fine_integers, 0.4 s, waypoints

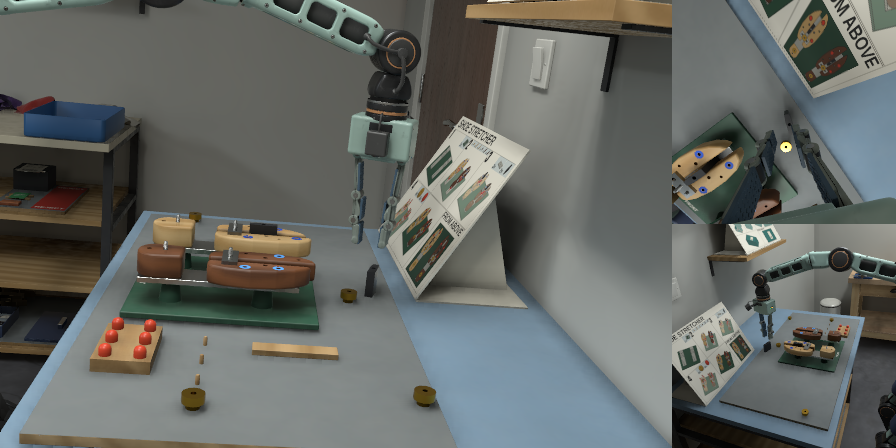R 719 33 914, -1 0 -100, 94 -33 -1, 29. Base. Camera 544 -1156 1229, 10 96 -25, 99 -7 10
71906,3288,91361,-25595,-18071,83,2908,0,0,0

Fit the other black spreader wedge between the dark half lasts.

73228,3269,89339,-25000,-19091,-112,2607,-2,20,1
